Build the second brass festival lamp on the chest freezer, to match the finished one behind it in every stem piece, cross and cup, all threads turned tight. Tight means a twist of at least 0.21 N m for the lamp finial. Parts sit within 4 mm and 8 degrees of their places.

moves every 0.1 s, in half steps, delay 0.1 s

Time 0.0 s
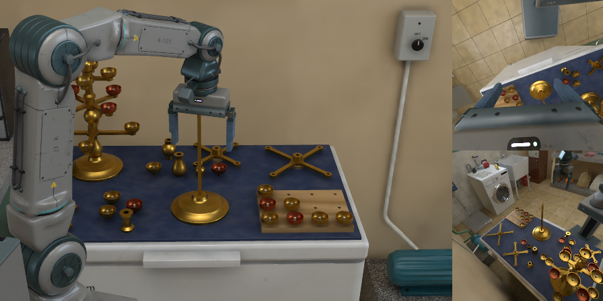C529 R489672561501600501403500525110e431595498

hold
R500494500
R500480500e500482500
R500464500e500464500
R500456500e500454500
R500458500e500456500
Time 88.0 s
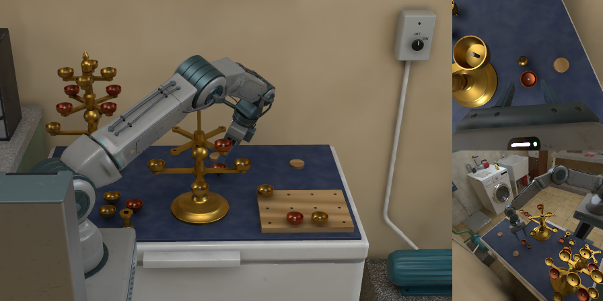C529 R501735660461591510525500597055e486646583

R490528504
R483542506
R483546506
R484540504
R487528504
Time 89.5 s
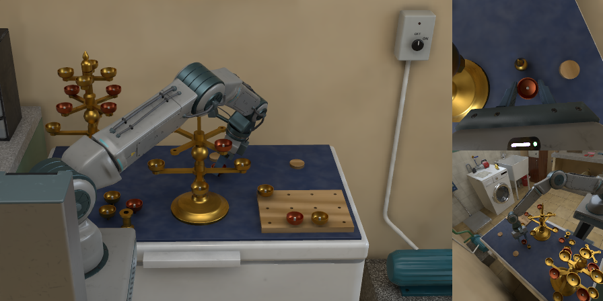C529 R496746662461591510524500597043e486651586

R504454501
R518428507
R534408511
R541396510
R541392502e501484490
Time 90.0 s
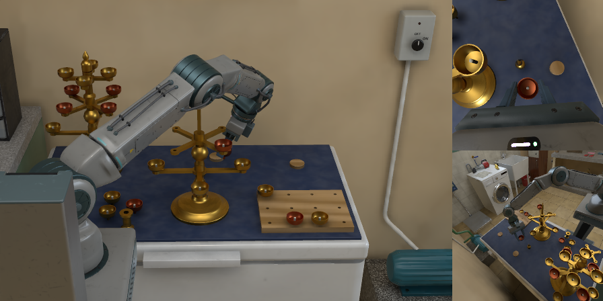C529 R501730663461591510524500597043e485646585

R534392483
R527398462
R514404444
R505412428501498501500
R496420417
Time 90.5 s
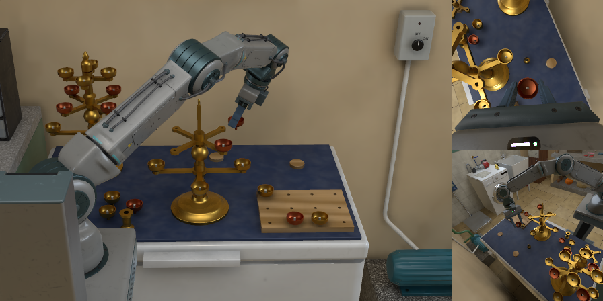C529 R508703655461591510524500597043e484635578

R492426412
R489438421499500501500
R492450435
R495470458
R497484477
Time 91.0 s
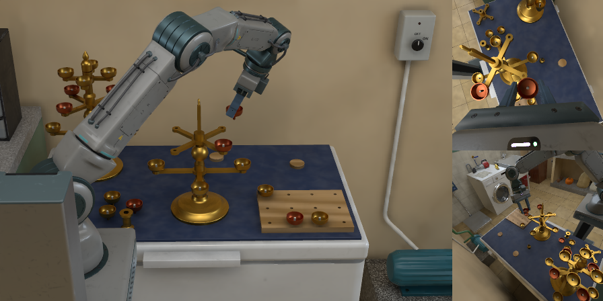C529 R506687635460591510524500597043e480614561

hold
R500498500500502500500
R500500500
hold
hold
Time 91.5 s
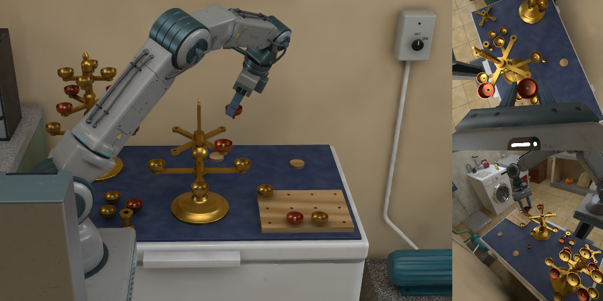C529 R506686633460591510525500597043e478612559

hold
R486506503e501500496
R473514507
R463522508
R465528510
R477530506
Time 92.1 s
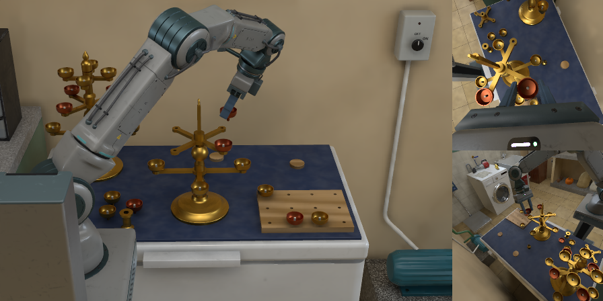C529 R501688634460591510525500597043e478611558

R493530501
R499528499
R500524500
R500514500
hold
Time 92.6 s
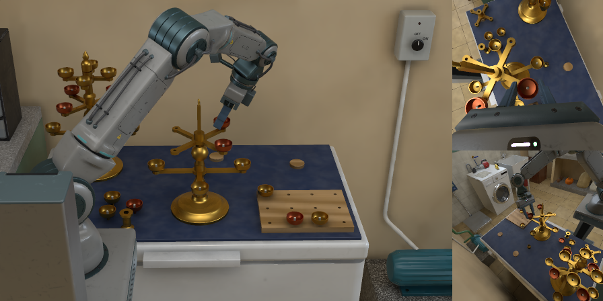C529 R498696635460591510525500597043e478612559

hold
hold
R500500500500500500512
hold
hold
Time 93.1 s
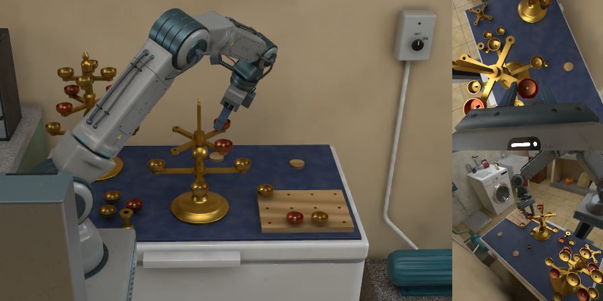C529 R498697635460591510525500597055e478612559

hold
R500498500
R507486499500498500500
R517474494499496499500
R545472483499490496500
R574480469499480493500
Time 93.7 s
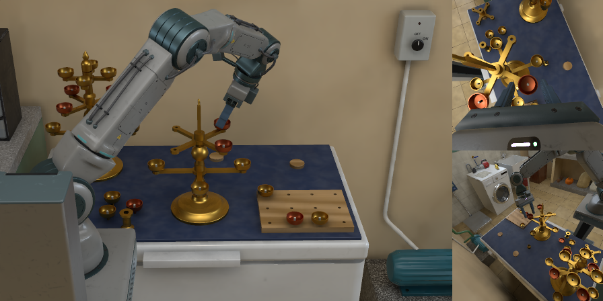C529 R501693634461591509523500597055e478612559

R591500455500472492500
R592520448499470490500
R584542445499472490500e538534490
R571560447500474489500e537530486
R562574447501478490500
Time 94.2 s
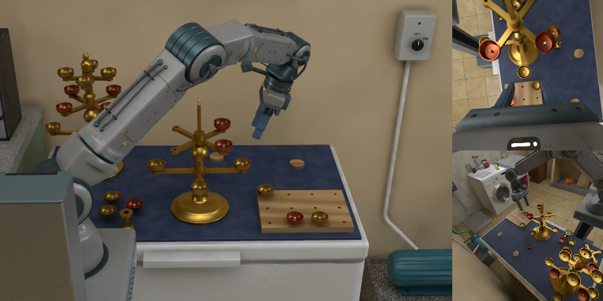C529 R523697622467594500499500600055e486619558

R555578448500480492500
R554582449500482492500
R553582451501484490500
R553582451503486492500
R553580451501486493500
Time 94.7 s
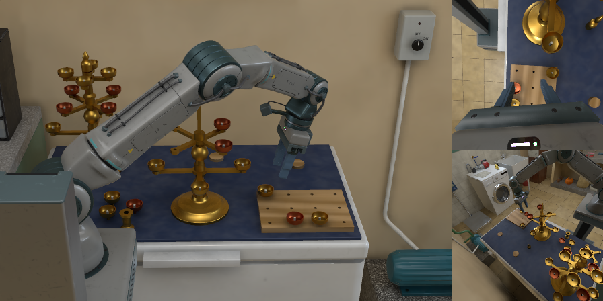C529 R538719609475597495482500598055e494627555

R548570458501488493500
R540556466500490494500e526534486
R526536477501494496500
R516522487
hold
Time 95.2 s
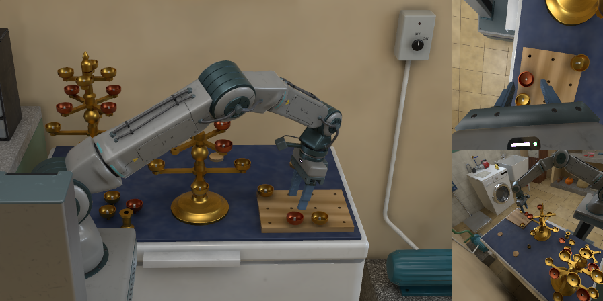C529 R548733600480598495473500596055e501636551

hold
hold
R500500500
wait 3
R497514500
R494530497
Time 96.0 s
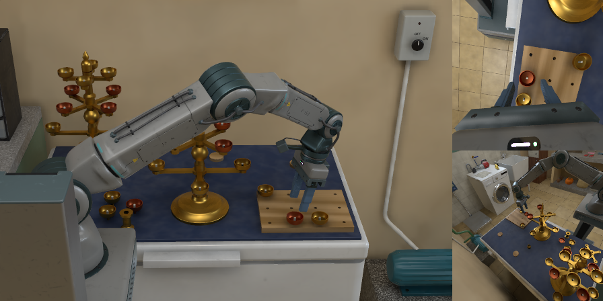C529 R549734599480598495473500596055e501637551

R493544496
R492548494
R490544496
R493532499
R497514500
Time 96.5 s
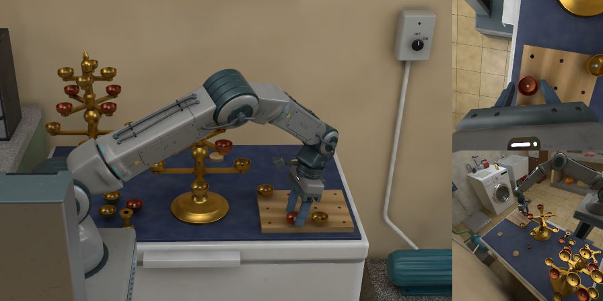C529 R547745598480598495473500596055e503641552

hold
hold
R500500500500498500460
R500500500500498500460
R500500500500500500460
R500500500500500500490
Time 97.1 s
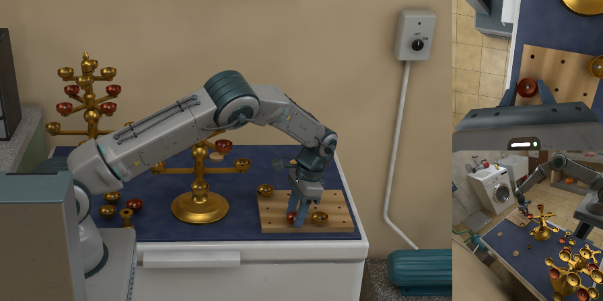C529 R546746598480598495472500596043e503642552

R500496500500500500490
R500482500500500500490
R499464501
R490442510500490500500
R480428520500478500500
R472420528500470500500
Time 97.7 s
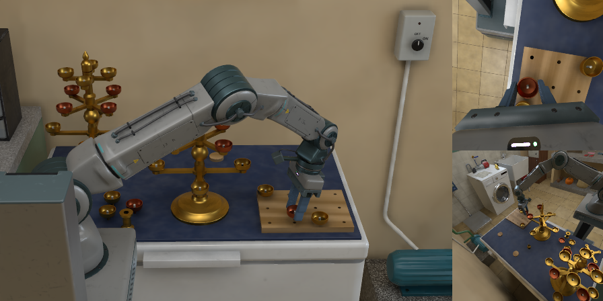C529 R546740599480598494470500595043e501637552

R467418532500466500500e473458507
R464418535500462500500e473462507
R463420534499462501500e470464510
R462422535499462501500e470466513
R460424537500462500500e470468513
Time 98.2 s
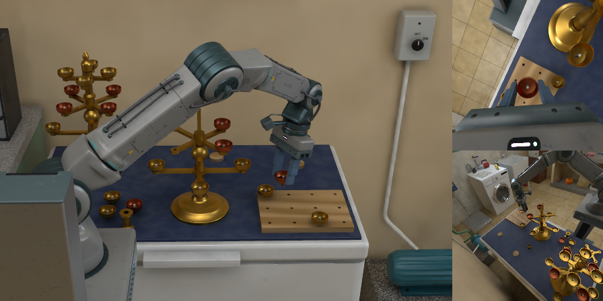C529 R537719607483598488442500582043e494626554

R459426535500464500500e469468511
R456426535500464500500e467470513
R453426538500462500500e469472514
R450430538499462501500
R446430539499464501500
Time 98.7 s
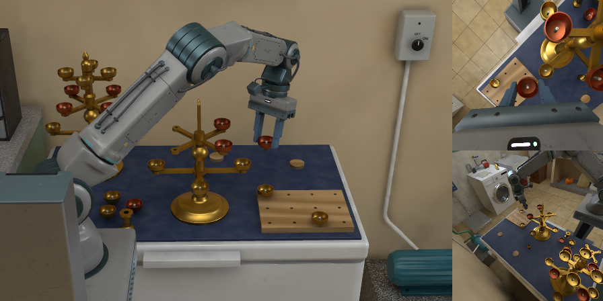C529 R526699617488598483418500557043e485618557

R440432539500464500500
R429438539500462500500
R421446539500462500500
R412460536500464500500
R405474535500464500500e466478508
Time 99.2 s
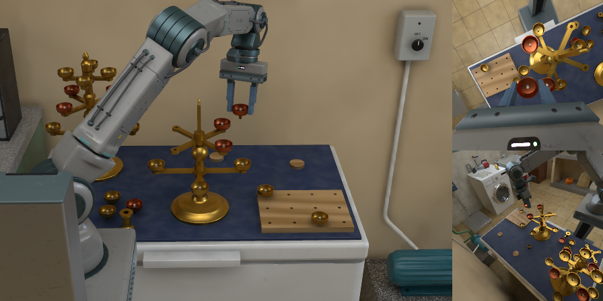C529 R509682627495598480404500526043e475611561

R401490531500464500500
R401502525500464500500
R401514522499464501500
R408522518499464501500
R422524515501468501500
